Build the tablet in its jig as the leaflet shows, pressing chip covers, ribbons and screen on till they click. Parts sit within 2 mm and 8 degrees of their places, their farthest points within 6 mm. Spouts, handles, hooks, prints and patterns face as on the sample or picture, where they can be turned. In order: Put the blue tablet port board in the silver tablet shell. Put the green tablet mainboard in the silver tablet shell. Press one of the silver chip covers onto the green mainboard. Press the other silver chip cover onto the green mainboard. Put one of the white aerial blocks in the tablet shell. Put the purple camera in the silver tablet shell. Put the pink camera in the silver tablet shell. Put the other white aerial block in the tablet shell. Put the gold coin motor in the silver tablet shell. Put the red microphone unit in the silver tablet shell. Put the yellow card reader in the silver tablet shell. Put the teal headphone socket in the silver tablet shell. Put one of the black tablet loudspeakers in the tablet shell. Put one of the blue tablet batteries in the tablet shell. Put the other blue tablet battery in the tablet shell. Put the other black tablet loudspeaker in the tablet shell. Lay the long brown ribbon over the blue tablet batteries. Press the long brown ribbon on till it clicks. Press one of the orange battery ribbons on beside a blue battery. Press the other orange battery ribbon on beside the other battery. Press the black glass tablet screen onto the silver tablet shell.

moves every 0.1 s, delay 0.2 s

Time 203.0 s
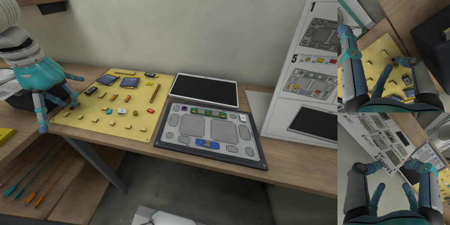C545 R563469308526596504406525523060t500463623i536500623m500536623r464500623e605422260 L428559316500600508400500504012t500513623i592500612m500487623r404500609e368476284 E513546

L501502499
L501506500501501500500
L500505500
L500503499
hold
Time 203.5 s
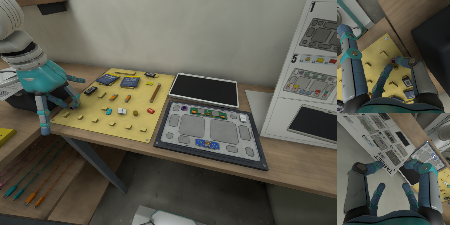C545 R563469308526596504406525523060t500463623i536500623m500536623r464500623e605422260 L429561316500600509400500504012t500513624i592500612m500487623r405500609e368477285 E513546

hold
Lt500495499m500504500r499500499
Lt500494500
Lm500505500
Lt500498500m500503500
